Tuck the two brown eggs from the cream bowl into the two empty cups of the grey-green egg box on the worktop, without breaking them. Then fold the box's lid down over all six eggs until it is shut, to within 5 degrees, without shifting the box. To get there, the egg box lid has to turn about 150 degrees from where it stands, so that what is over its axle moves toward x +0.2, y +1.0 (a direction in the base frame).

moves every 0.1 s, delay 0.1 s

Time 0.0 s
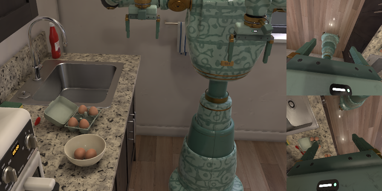C530 R499610556501600500600499492110e461583612 L589610493500600500400500508110e655565522

hold
R500501500 L500501500
R500504500e500505499 L500504500e500501500
R500509501e500511499 L500509500e501503500
R501514500e500516499 L500514501e501507500
R501518500e500520498 L501518500e502512499
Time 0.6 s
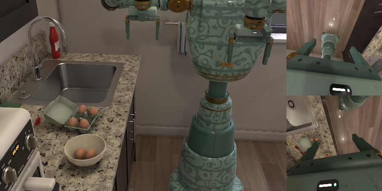C530 R499613556501600500600499492110e461587612 L589613493500600500400500508110e655566522

R500522500e500523499 L501523500e502517498
R500525500e500522501 L500526500e502519497
R500524500e500519501 L500523500e501518497
R500521500e500518501 L500520500e501516498
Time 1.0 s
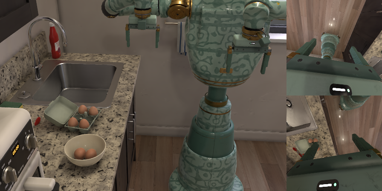C530 R499623556501600500600499492110e461596612 L589624493500600500400500508110e656574521

R500519500e500518500 L500519501e501516498
R501520500e500519499 L501520501e501518497
R501521500e500521499 L501521500e501520496
R500521500e500520500 L500522500e501519496
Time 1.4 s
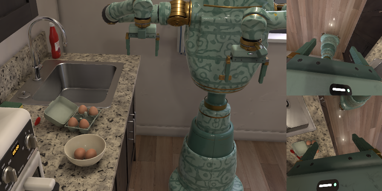C530 R499632556501600500600499492110e461604612 L589632493500600500400500508110e657582520

R500519501e500517501 L500519500e501517497
R500518501e500517500 L500517500e501516497
R500520501501500500500e500519500 L500520501501500500500e501518496
R500519500e500517500 L500519500e500517497
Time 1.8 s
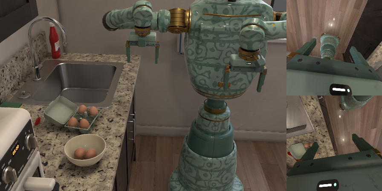C530 R499641556501600500600499492110e461612612 L589641493500600500400500509110e657589518

R500516500e500514500 L500516500e501514497
R501515501e500514500 L501515500e501514497
R501515501e500514501 L501515501e501514497
R500515500e500514501 L500516500e501514497
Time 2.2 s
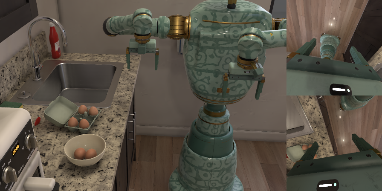C530 R499648556501600500600499492110e461618612 L589648493500600501400500508110e657595517

R500513500e500513500 L500513500e501512498
R500515500e500514501 L500515500e501513497
R500514500e500514500 L500514501e501512497
R500513500e500513500 L500513501e501512497
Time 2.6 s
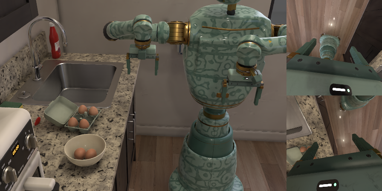C530 R499653556501600500600499492110e461623613 L589654493500600501400500508110e658599516

R501512500e500512500 L500511501e501510498
R501513500e501512500 L500512500e502510497
R500513500e501512500 L501511500e502510497
R500512499e501511499 L501510500e502509497
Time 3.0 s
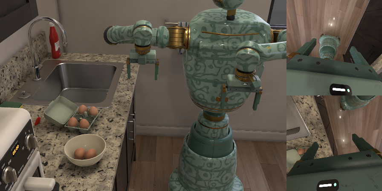C530 R499660555501600500600499492110e462629613 L589660493500600501400500508110e658605514

R500511499501500500500e500511497 L500509501e501509497
R500512498e500511496 L500511501e501509497
R500513498501500500500e500511497 L500511500e501509497
R500515498501500500500e500512497 L500512500e501510496
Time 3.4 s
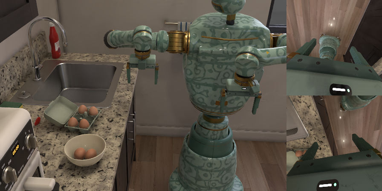C530 R499664555501600501600499492110e462633612 L589663493500600501400500508110e659608513

R500515498502500500500e500513496 L500513501e501511497
R500517497e500515494 L500515501e501512496
R500520496502500500500e500517494 L500516500e502512496
R500521496502500500500e500520493 L500516501e502513495
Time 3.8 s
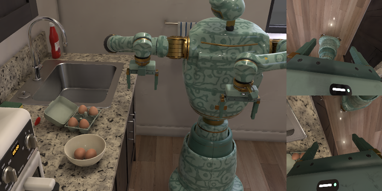C530 R499672553501600504600500492110e461640609 L589670493500600501400500508110e659613511

R500518497502500499500e500520492 L500513501499500500500e502513496
R500512497e500514495 L501508501e502507498
R500506499e500506497 Le501502500
hold
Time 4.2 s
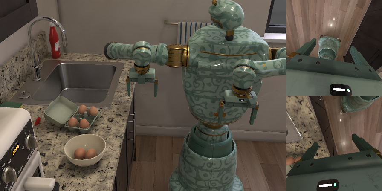C530 R499679552502600506600499492110e461646607 L589675493500600500400500508110e660617510

hold
hold
hold
hold
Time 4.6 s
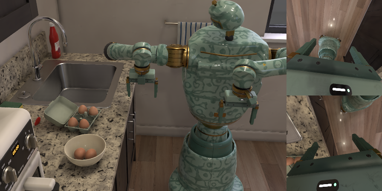C530 R499679552502600506600499492110e461646607 L589675493500600500400500508110e660617510

R498499497499503500460
R494498490498507500460
R488496476496512500460e498504488 Le500500499
R482494464495514499479e497504480 Le500500499
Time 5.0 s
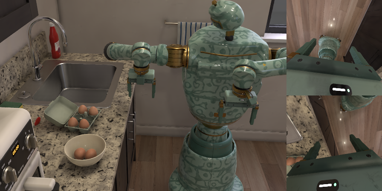C530 R497678549502600504599499485070e461647605 L589675493500600500400500508110e660617510

R477493456494515499500e497500476
R475493453494515499500
R475493452494515500500 L500500501
R474492451494514500500e500487474
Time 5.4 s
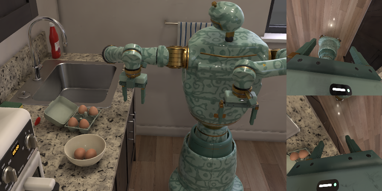C530 R487676530504600496593495464070e460645594 L589675493500600500400500508110e660617510

R474493452494513500500e501485474
R474494452494514500500
R474495452494514500500
R474495450494513500500
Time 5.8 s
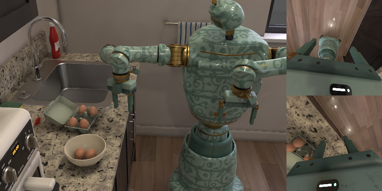C530 R476673510503599488584491446059e461640582 L589675493500600500400500508110e660616510

R474495451494513500500
R474496451494514500500
R474498452494514500500
R474499452494514500500
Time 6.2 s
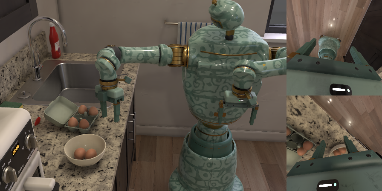C530 R465671489502598481571486431059e465636567 L589675493500600500400500508110e660616510

R475502453493514500500
R477506457493514500500
R483509469495512501500e514484477
R490510482496508501500
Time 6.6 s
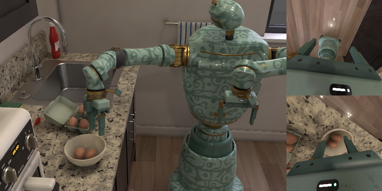C530 R455673470498596474556479420059e472632554 L589675493500600500400500508110e660616510

R494505492497504501500e504491497 Le500501500
R498504497
hold
hold
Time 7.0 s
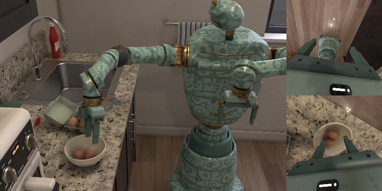C530 R453675467496596471552478418059e473630552 L589675493500600500400500508110e660617510

hold
R500499501
hold
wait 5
R501502502499500497500
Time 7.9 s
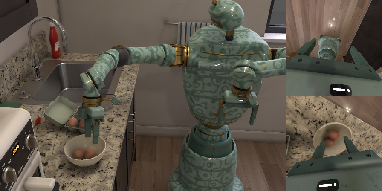C530 R453675467496596471552478418059e473630553 L589675493500600500400500508110e660617510

R501507502499500494500
R501514501498499493500
R501520499498499493500e499505500
R501521497e501505497
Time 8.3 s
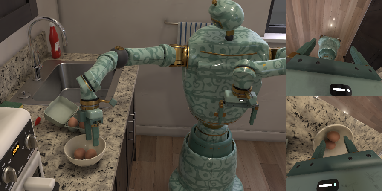C530 R453681467505595469551471419059e472632553 L589675493500600500400500508110e660617510

R501519496
R501517496
R501514497
R501511498
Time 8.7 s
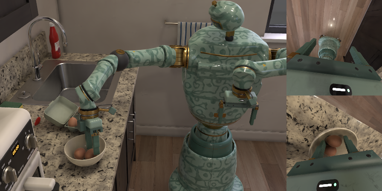C530 R453689465506595469550470419059e473635551 L589675493500600500400500508110e660617510

R501507498e502500496
R501505499e502497497
R500505499
R500504499
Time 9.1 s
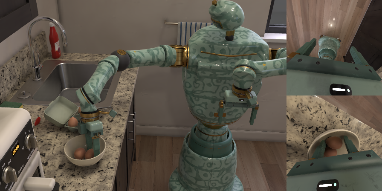C530 R453690465505595469550471419059e474634550 L589675493500600500400500508110e660617510

hold
R500503500500500499495
hold
R501503500499500499495
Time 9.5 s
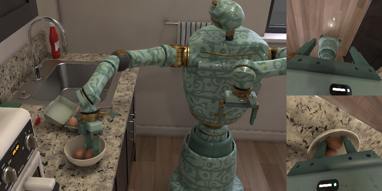C530 R453690465506595470550471419054e474634549 L589675493500600500400500508110e660617510

hold
R500501500499500500495
R500501500500500500500
hold
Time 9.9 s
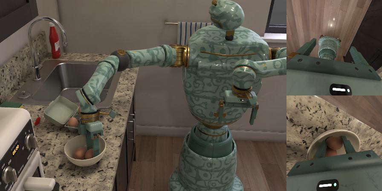C530 R453690464506595469550470419051e473634550 L589675493500600500400500508110e660617510

hold
R500491500
R500479502
R499466507503496501500
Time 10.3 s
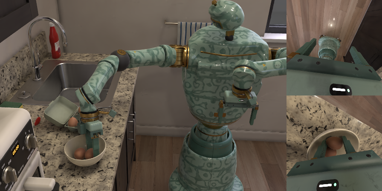C530 R453687464506595469550470419051e474633550 L589675493500600500400500508110e660617510

R498461514508491503500
R497465519513485505500
R497474523517480506500
R496481526519478506500
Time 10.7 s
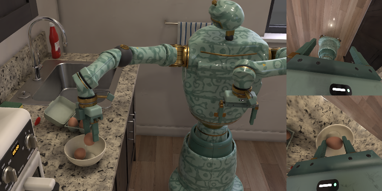C530 R452673472505599486567486427051e478627546 L589675493500600500400500508110e660617510

R495485529519478507500
R494488531519478507500
R493490532519478507500
R493492533520478507500
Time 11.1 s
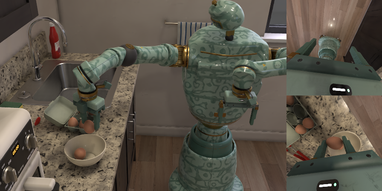C530 R450668484495599512587510451051e482624543 L589675493500600500400500508110e660617510

R493494533520478507500
R492495534519478506500
R491496535519478506500
R491498535519478507500
